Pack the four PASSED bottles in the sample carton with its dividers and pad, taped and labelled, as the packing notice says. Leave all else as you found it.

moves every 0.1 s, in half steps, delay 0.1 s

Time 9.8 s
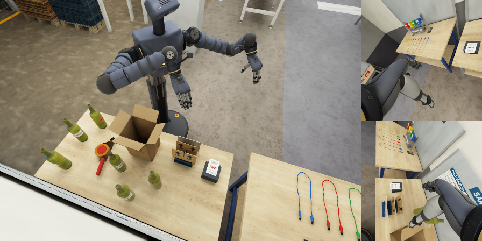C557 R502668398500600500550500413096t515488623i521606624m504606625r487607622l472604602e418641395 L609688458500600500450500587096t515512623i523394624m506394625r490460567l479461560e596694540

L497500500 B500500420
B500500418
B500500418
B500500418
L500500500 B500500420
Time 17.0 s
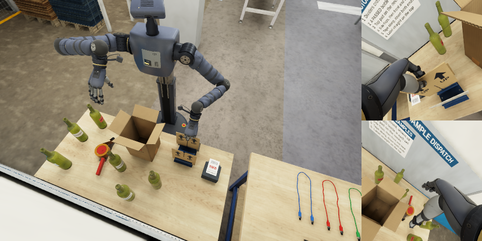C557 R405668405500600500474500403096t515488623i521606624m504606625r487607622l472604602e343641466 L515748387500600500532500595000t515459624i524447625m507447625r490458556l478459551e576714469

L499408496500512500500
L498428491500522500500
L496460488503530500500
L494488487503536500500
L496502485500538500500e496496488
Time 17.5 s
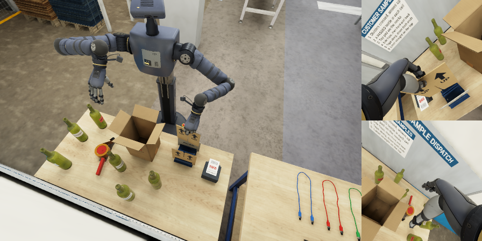C557 R405668405500600500474500403096t515488623i521606624m504606625r487607622l472604602e343641466 L514729385501600501549499587000t515459624i523447625m507447625r490458556l478459551e580704461

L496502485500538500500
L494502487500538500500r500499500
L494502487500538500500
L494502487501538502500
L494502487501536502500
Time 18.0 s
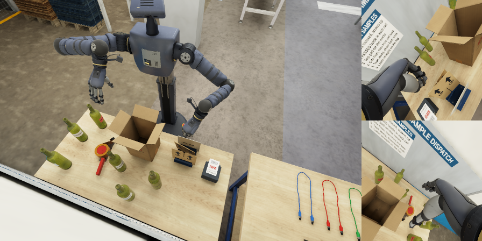C557 R405668405500600500474500403096t515488623i521606624m504606625r487607622l472604602e342641466 L513730381501600501576499565000t515455623i523448624m507449624r490457556l478459551e579703456

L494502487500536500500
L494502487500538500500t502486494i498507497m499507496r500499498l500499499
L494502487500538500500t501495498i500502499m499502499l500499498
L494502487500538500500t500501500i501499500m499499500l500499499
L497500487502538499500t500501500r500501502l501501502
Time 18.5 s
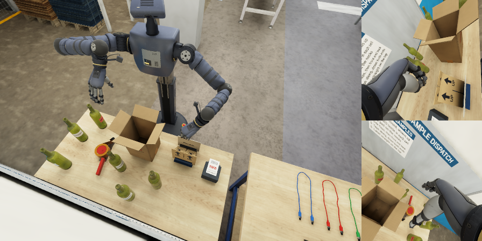C557 R405668405500600500474500403096t515488623i521606624m504606625r487607622l472604602e342641466 L512730378501600501594499534000t515456623i524448625m506449625r490456555l478458549e574704448

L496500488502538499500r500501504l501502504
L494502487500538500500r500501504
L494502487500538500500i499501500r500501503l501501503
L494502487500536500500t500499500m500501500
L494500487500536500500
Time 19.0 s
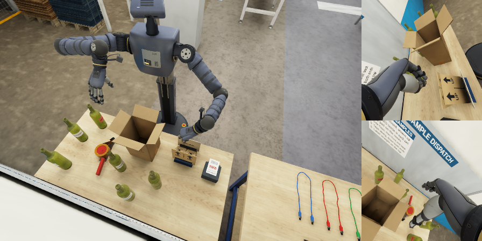C557 R405668405500600500474500403096t515488623i521606624m504606625r487607622l472604602e342641466 L510731374502600501600498499000t515457623i524447625m506448625r490458560l479460554e566705438

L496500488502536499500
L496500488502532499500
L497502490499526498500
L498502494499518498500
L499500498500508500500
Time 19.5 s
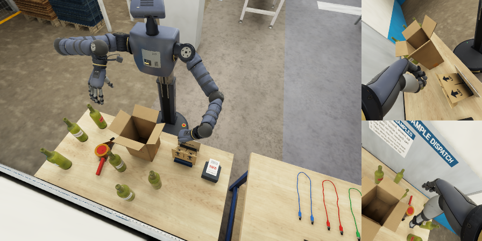C557 R405668405500600500474500403096t515488623i521606624m504606625r487607622l472604602e342641466 L509731371503600501595498470000t515457623i523447625m506448625r490458560l479460554e558703430

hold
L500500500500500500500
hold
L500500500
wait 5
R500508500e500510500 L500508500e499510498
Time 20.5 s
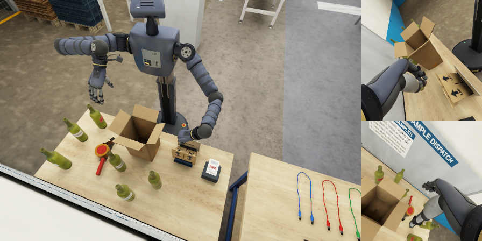C557 R405668405500600500474500403096t515488623i521606624m504606625r487607622l472604602e342641466 L509731370503600501595498468000t515457623i523447625m506448625r490458560l479460554e557703429

R500524500e500524500 L500524500e499526498
R500540500e500538500 L500540500e500540500
R500550500e500546500 L500550500e500546500
R500554500e497550500 L500554500e500548503
R500548500e499546498 L500546500e498544501
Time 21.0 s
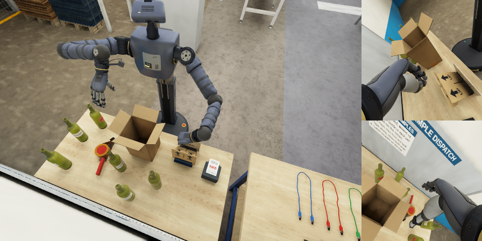C557 R405676405500600500474500403096t515488623i521606624m504606625r487607622l472604602e342649466 L509739370503600501595498468000t515457623i523447625m506448625r490458560l479460554e557711429

R500540500e500540500 L500538500e500540500
R501528502e503536500 L498530501e500536497
R501514502e503522500 Le500524497
R500502500 L501502502
hold
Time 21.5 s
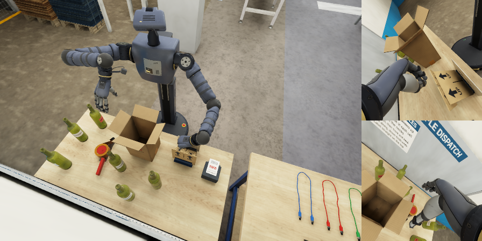C557 R405685405500600500474500403096t515488623i521606624m504606625r487607622l472604602e343659466 L509749370503600501595498468000t515457623i523447625m506448625r490458560l479460554e556721429

hold
hold
hold
Lt500502500i500498500m500497500r500501502l500500501
Lt500510501i501491501m501491501r500502503l500500502
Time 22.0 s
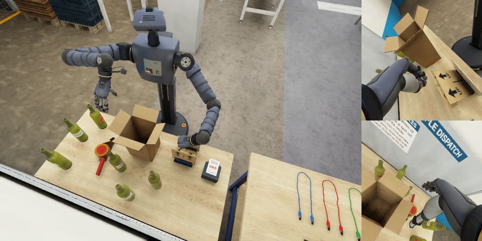C557 R405685405500600500474500403096t515488623i521606624m504606625r487607622l472604602e343659466 L509748371503600501595498468000t515457623i523447625m506448625r490458560l479460554e557721429

L500500500t500515501i501487500m500486500r500501505
Lt500514501i500489500m500488500r500500504l500500502
Lt500508500r500500502
Lr500500501l500500502
hold
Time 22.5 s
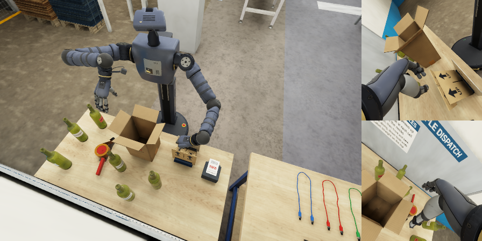C557 R405685405500600500474500403096t515488623i521606624m504606625r487607622l472604602e343659466 L509748370503600501595498468025t515473624i524433625m506433625r490460565l478460557e557721429

hold
Ll500501501
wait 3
L502502503503494500500l501500500
L507508505510484500500e512498509
L513516507514472499500e521496514
L519520511520462500500e530494522
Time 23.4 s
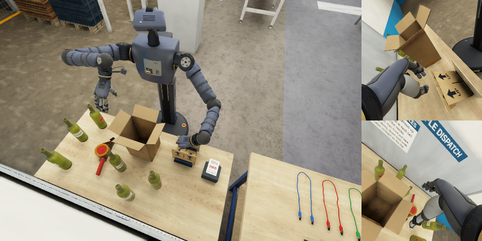C557 R405685405500600500474500403096t515488623i521606624m504606625r487607622l472604602e343659466 L510749371502600504596499473026t515474624i524433625m506433625r490460566l479461559e558721429

L524524514527450502500e535496528
L528526516533440500500e542490533
L532526515538432500500e547484537
L534526514541426501500e547482540
L537524512544422501500e546478543
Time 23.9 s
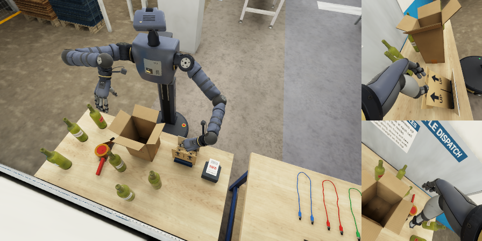C557 R405685405500600500474500403096t515488623i521606624m504606625r487607622l472604602e343659466 L516756376494595531597499522026t515474624i524433625m506433625r490460566l479461559e568718437

L540520509545420503500e546470543
L542518505547420504500e544466539
L544516501545422505500e538466536
L545512495541426506500e533466532
L545508493537432504500
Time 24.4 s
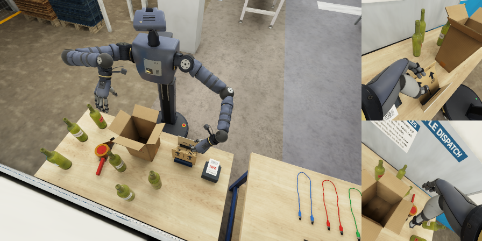C557 R405685405500600500474500403096t515488623i521606624m504606625r487607622l472604602e343659466 L526760378459575551558478578026t515474624i524433625m506433625r490460566l479461559e579710448

L541506493531440504500
L535504493524452504500
L528502493518464504500
L518502496511476501500
L509502498506488501500
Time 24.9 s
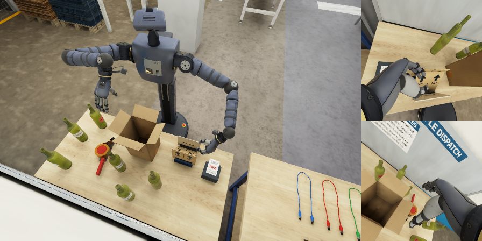C557 R405685405500600500474500403096t515488623i521606624m504606625r487607622l472604602e343659466 L535761376432560541515457589026t515474624i524433625m506433625r490460566l479461559e585703454

hold
hold
hold
L501520504
L504542505
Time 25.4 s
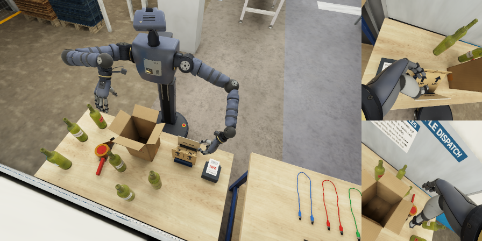C557 R405685405500600500474500403096t515488623i521606624m504606625r487607622l472604602e343659466 L536762375429559539511455589026t515474624i524433625m506433625r490460566l479461559e586703455

L504568505
L505584503e483540491
L502596503
L501596502
L496594501
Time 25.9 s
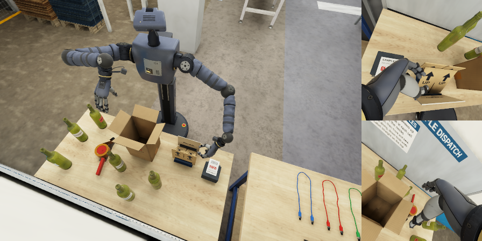C557 R405685405500600500474500403096t515488623i521606624m504606625r487607622l472604602e343659466 L537783376429559539511455588026t515474624i524433625m506433625r490460566l479461559e581712453

L493586498
L495566497
L495546497
L498522497
hold
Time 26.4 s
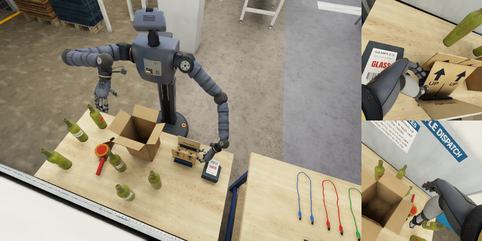C557 R405685405500600500474500403096t515488623i521606624m504606625r487607622l472604602e343659466 L536801376429559539511455588026t515474624i524433625m506433625r490460566l479461559e572726449

hold
hold
L491508507
L483516511
L486512508
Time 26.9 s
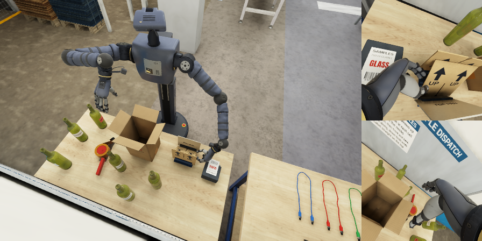C557 R405685405500600500474500403096t515488623i521606624m504606625r487607622l472604602e343659466 L535803377429559539511455588026t515474624i524433625m506433625r490460566l479461559e571726449

hold
L498500501
hold
L498502501t500497500i500504500m500504500
L491508507t500496500m500505500
L480516513t500496500i500504500m500505500
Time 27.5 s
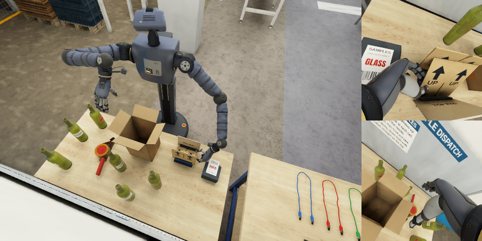C557 R405685405500600500474500403096t515488623i521606624m504606625r487607622l472604602e343659466 L534804377429559539511455589025t515473624i524434625m506433625r490460566l479461559e571727450

L476520514t500496500i500505500m500505500
L479518512t500497500m500505500
L489512509t500497500i500505500m500505500
Lt500496500i500505500m500505500
Li500505500m500505500
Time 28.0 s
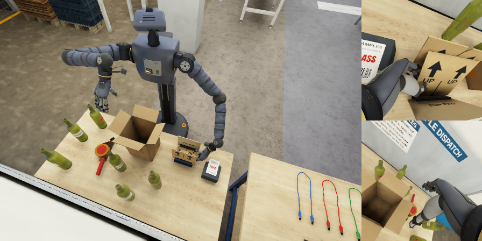C557 R405685405500600500474500403096t515488623i521606624m504606625r487607622l472604602e343659466 L529808381429559539511455588011t516467624i524441625m506442625r490460566l479461559e571729452

L500498500t499496500i500505500m500505500
Lt499496500i500505500m500505500
Lt500496500m500503500
Lt501496499i499502499m500502499
Lt502486495i498506497m499506496r500500498l500500498
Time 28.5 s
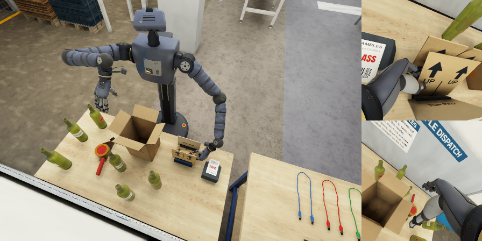C557 R405685405500600500474500403096t515488623i521606624m504606625r487607622l472604602e343659466 L529808380429559539511455589001t515463625i524448626m506448626r490460566l479461559e571729452

Lt503477490i497510495m499511493r500500497
Lt503476489i497512495m499512493r500500497l501500497
Li497512495m499512493r500500497
Lr500500497l501499498
L500498500r500500497l500500498
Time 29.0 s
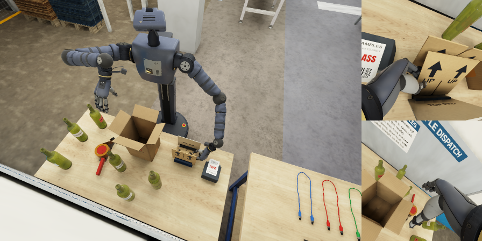C557 R405685405500600500474500403096t515488623i521606624m504606625r487607622l472604602e343659466 L529808381429559539511455588000t515461624i524448625m505448625r490460562l479461556e571729452

L500488500496500501500t503477490m502512493r500500497l500500498
L501476502491500502500
L501470504490500503500r500499497l500499498e524478514
L501466504488500504500
L501460504488500504500
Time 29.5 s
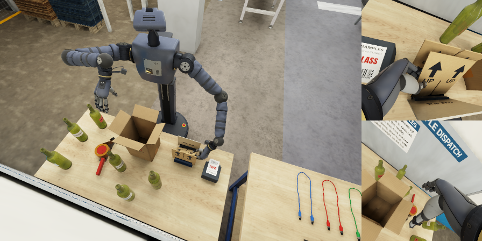C557 R405685405500600500474500403096t515488623i521606624m504606625r487607622l472604602e343659466 L529804381429560536512460591000t515461624i524449625m503449624r491460558l479460553e574727454

L501454504487500506500i497513494r499499499l500499499
L501446504485500504500
L501440504487500506500
L501438504487500506500t502476490r500498499l500499499
L501438504487500506500
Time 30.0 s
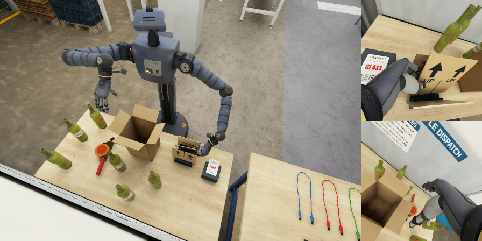C557 R405685405500600500474500403096t515488623i521606624m504606625r487607622l472604602e343659466 L529791381426561528513472595000t515462624i525450625m503449624r490459557l478459551e582719460

L502430503487500506500
L502420503487502506500
L500416503487502506500
L500414503487500506500e520448520
L501414502487500506500e515466526
